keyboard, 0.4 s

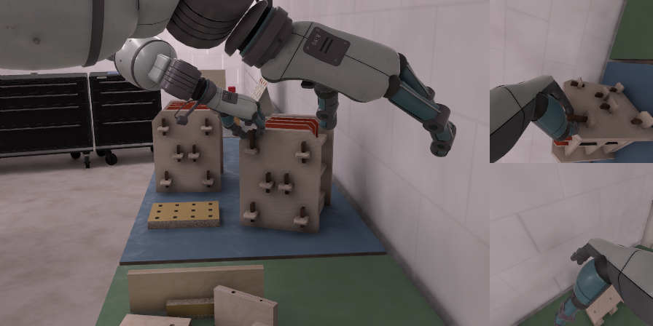R 159 117 584, 44 72 54, 77 1 -64, 119, tips 21 -14 152, 34 129 154, 9 130 155. L 13 283 1342, 28 72 63, -96 16 25, 11, tips 21 -35 153, 24 -78 154, 9 -54 91. Base. Camera 565, 0 26 96, 100 1 0

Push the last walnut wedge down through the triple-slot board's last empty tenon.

L> a1 r4 s1 i5 l1 x11 thumb 1 -11 -3 index 2 11 -3 middle 1 0 -6
